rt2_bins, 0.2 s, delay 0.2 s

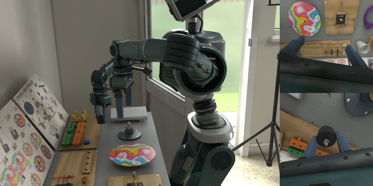R 434 -194 904, 2 0 -100, -67 74 -1, 47. L 318 229 1108, 0 0 -100, 27 96 0, 110. Base. Camera 321 1279 1507, -5 -95 -31, -100 7 -3

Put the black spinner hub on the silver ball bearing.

0 99 142 139 128 128 129 169 128 128 128 128 128 128 0 128 128 128
